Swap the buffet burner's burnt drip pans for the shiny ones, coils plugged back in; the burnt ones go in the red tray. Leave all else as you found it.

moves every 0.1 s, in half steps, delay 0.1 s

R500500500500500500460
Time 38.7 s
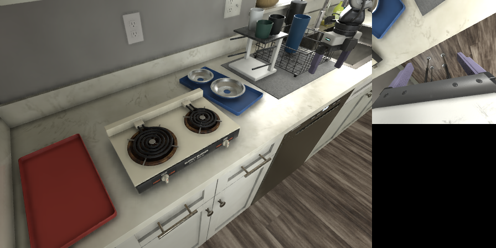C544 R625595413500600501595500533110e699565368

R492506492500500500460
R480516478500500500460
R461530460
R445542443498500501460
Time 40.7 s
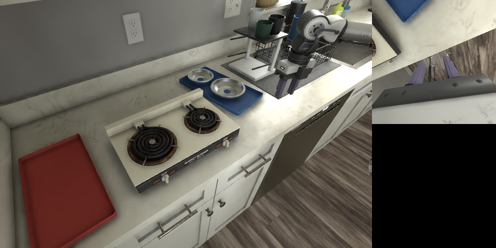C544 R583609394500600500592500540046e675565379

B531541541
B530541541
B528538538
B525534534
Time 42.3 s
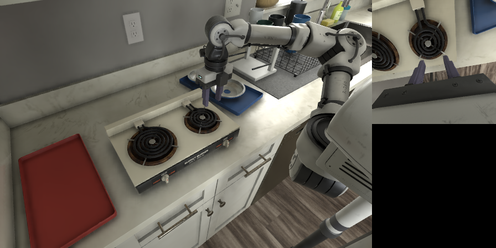C544 R521609385500600500582500558046e611565389

E396508
E396507
E417506
hold
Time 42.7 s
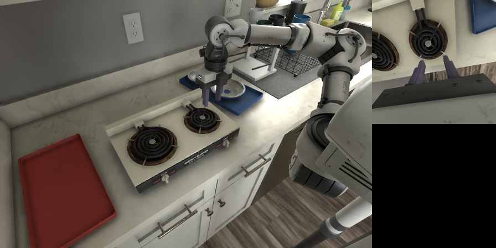C544 R521609385500600500582500558046e611565389

hold
hold
hold
hold
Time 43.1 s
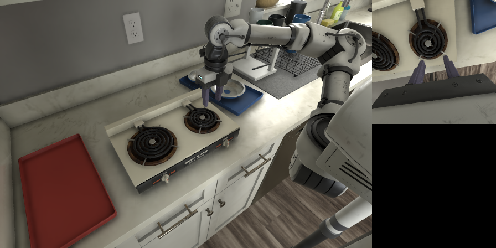C544 R521609385500600500582500558046e611565389

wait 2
R488502510
R477508522
R462516535
R454522544500502500500
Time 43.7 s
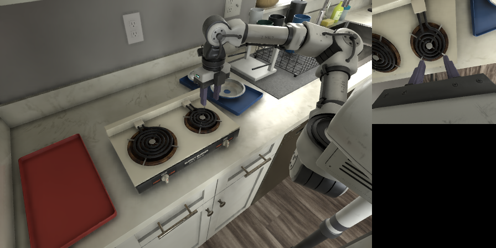C544 R518610388500600500582500558046e607566391

R455524546
R464524541500502500500
R473522530
R481516521
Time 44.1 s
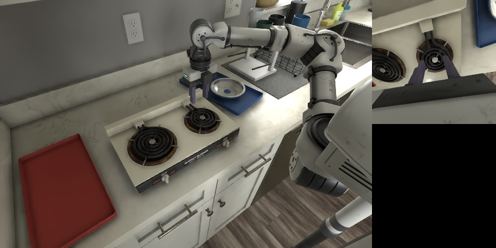C544 R509615397500600499582500557046e599569395

R489510512
hold
R500500503
hold
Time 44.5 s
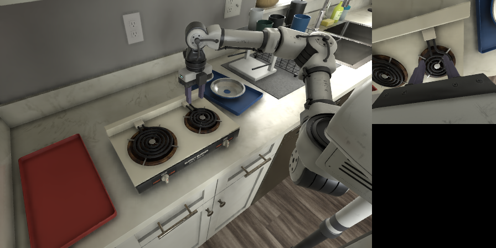C544 R507617399500600500582500557046e597569395

hold
hold
hold
R492518509
R484534521
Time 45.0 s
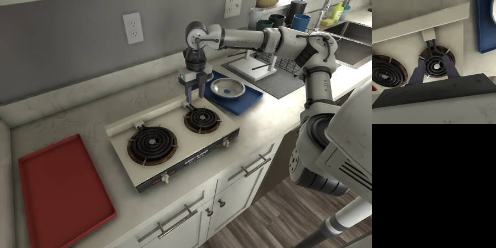C544 R507617399500600500582500557046e597569395

R471536543
R463530555
R469532547502498499500
R480540530
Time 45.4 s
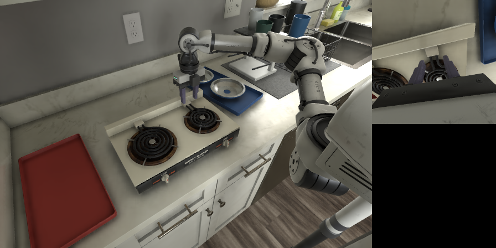C544 R500625409500600500582500557046e590574398

R490538513
R497528505e500508503
R498516501e503502500
Re500500500
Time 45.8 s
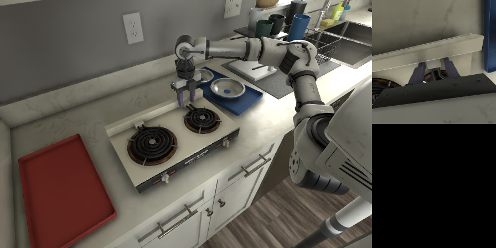C544 R499631411501600500582500557046e589577399

hold
R500500500500500500460
R500500500500500500460
R500500500500500500460
R500500500500500500461
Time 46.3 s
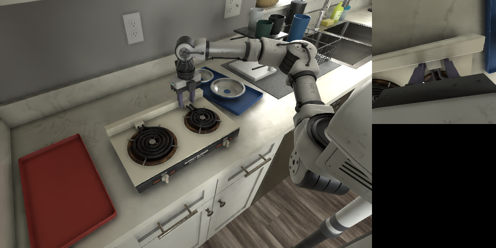C544 R498632411500600500582500557034e588577399

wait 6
R503506497
R505512493
R507514489
R508512488
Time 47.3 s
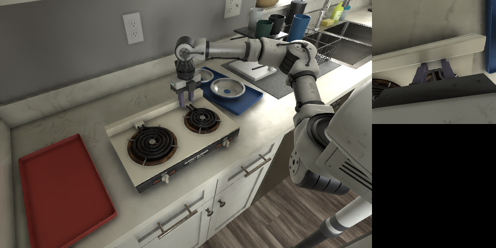C544 R499632410500600500582500557033e589577399

R506506492
R503500495
hold
hold
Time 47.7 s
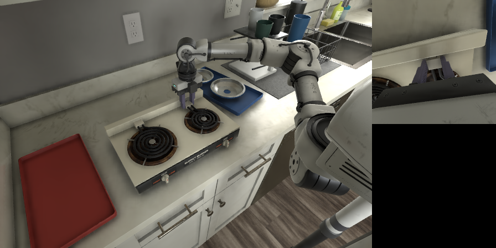C544 R500632409500600500582500557033e590577399

R502498496
R505498493
R508496491
R505492490
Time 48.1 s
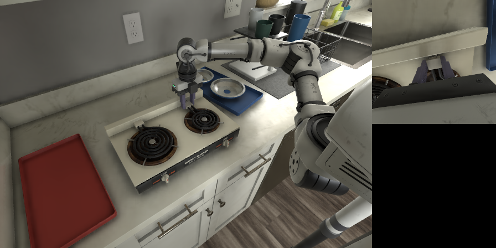C544 R500632408500600500582499557033e591576399

R494480487
R480468480
R454468461
R428478443
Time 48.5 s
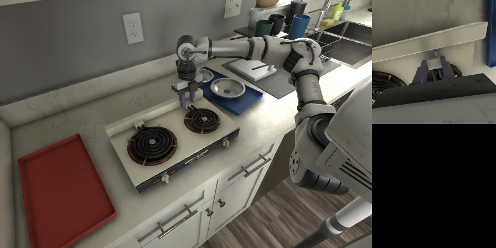C544 R498627404500600500582499557033e587573399

R412488433
R409492430
R412496430
R415498433
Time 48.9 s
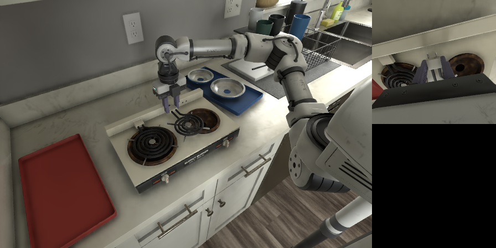C544 R480624390501600500582499557033e568571398

R423498439
R432500445
R445506457e442496484
R459512467
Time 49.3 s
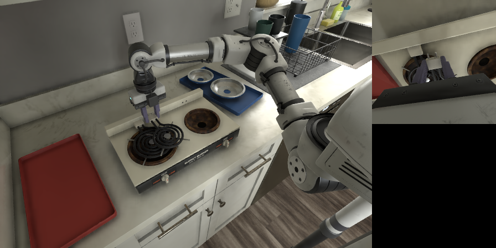C544 R466624379501600500582499557033e555571396

R475518479
R487520490
R496514498
R500506500500500500513
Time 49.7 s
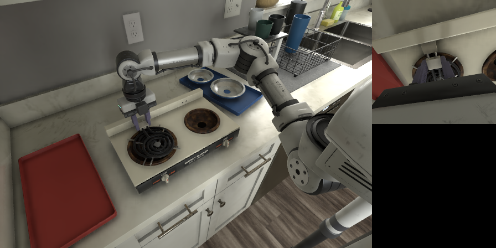C544 R460628374500600500582500557033e548572394

hold
hold
R500500500
hold
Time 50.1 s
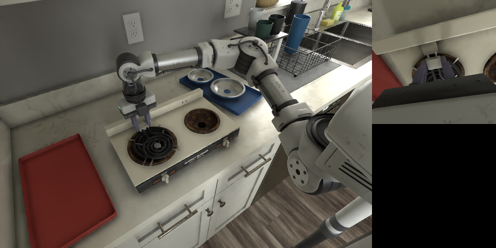C544 R460629374500600500582500557034e548572394

hold
hold
hold
R504480502
R514464504
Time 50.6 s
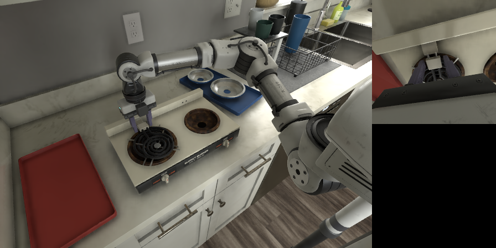C544 R460628374500600500582500557046e548572394

R543466514
R573482525500500500477
R595494532
R602500534
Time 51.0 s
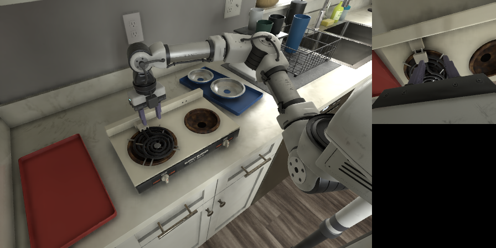C544 R471623377500600500582500557046e557569396

R605502534
R605504534
R605506534
R604506533
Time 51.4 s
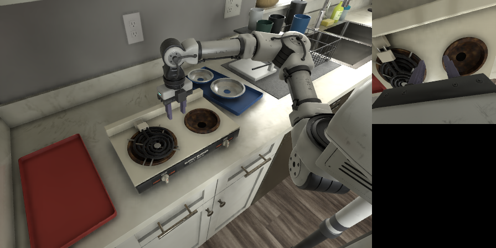C544 R496623386500600501582500557046e586570398

R602506534499502498500
R599508534e601510477
R588508530
R575508523500500500500
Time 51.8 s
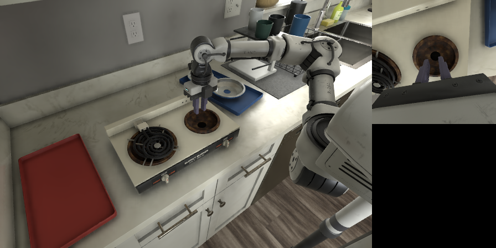C544 R516625393500600500582500557023e607573393

R554508517
R537508513
R519506507
R508504504
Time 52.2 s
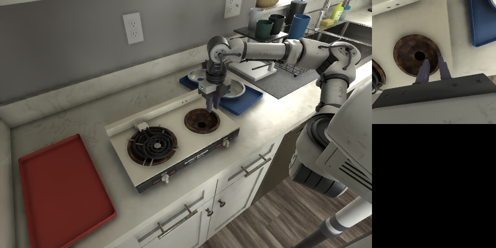C544 R525626396500600500582500557023e615575390

hold
hold
hold
R510514505
R518528509
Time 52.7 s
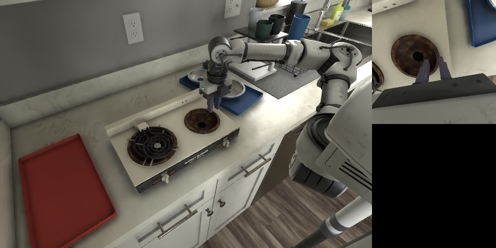C544 R525627396500600500582500557023e616576390

R515534508
R507528505
R501518502
hold
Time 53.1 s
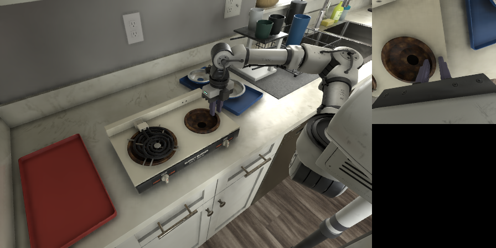C544 R527632397500600500582500557023e618579390

R502502499
R500500500500500500477
R500500500
hold
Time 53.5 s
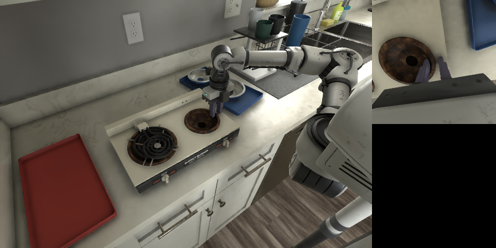C544 R528634397500600500582500557023e618579390

hold
hold
hold
hold
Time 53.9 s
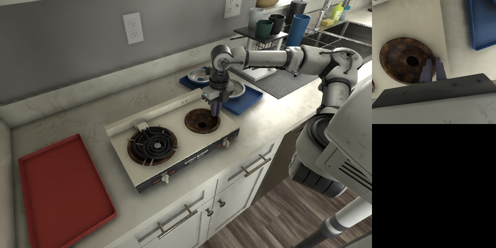C544 R527634397500600500583500556010e618579390

hold
R499478498
R493456495
R473440478
R451436460
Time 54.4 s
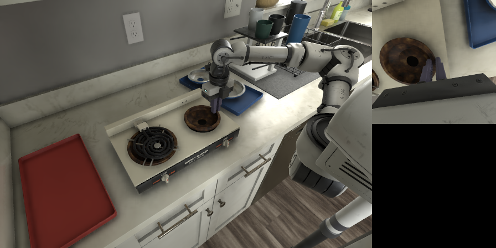C544 R527628397500600500583500556010e617577390

R431448446
R419462438e420458517
R414474432e411460515
R412478430e403486522
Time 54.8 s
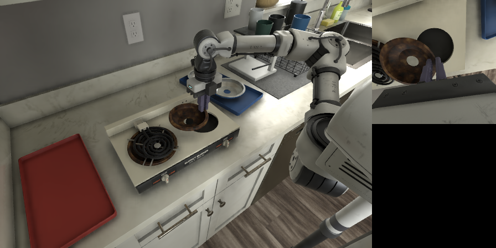C544 R510617383501600501582499557010e599566394

R412484430e397506524
R414490432e395500515
R412494430
R413496427e391502501
